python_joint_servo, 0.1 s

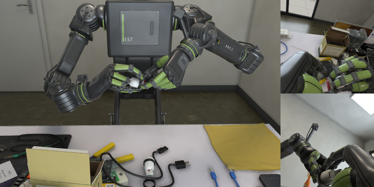R joints 34 23 -28 85 -37 55 106, 494 -16 235, 0 97 -22, 22 22 95, 26, tips 15 24 124, 24 64 126, 6 66 125, -10 42 56, -22 42 51. L joints 61 37 -51 110 69 -60 84, 497 2 239, -16 -82 -55, -98 5 21, 16, tips 15 -26 124, 15 -69 125, 6 -45 63, -10 -43 55, -22 -42 51. Torso joints 356. Camera 1144 -31 499, -91 3 -42, 3 100 1
right.servo_j([0.585, 0.410, -0.492, 1.481, -0.647, 0.954, 1.849])
right.gripper.move(0.026)
right.move_thumb(0.015, 0.024, 0.124)
right.move_index(0.024, 0.064, 0.126)
right.move_middle(0.006, 0.066, 0.125)
right.move_ring(-0.010, 0.042, 0.056)
right.move_little(-0.022, 0.042, 0.051)
left.servo_j([1.065, 0.654, -0.899, 1.917, 1.201, -1.041, 1.458])
left.gripper.move(0.016)
left.move_thumb(0.015, -0.026, 0.124)
left.move_index(0.015, -0.069, 0.125)
left.move_middle(0.006, -0.045, 0.063)
left.move_ring(-0.010, -0.043, 0.055)
left.move_little(-0.022, -0.042, 0.051)
torso.move(0.356)

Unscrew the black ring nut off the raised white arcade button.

right.gripper.move(0.012)
right.move_thumb(0.016, 0.040, 0.120)
right.move_index(0.023, 0.055, 0.124)
right.move_middle(0.006, 0.059, 0.122)
right.move_ring(-0.010, 0.043, 0.056)
left.gripper.move(0.021)
left.move_thumb(0.015, -0.022, 0.124)
left.move_index(0.015, -0.073, 0.125)
left.move_ring(-0.010, -0.043, 0.056)
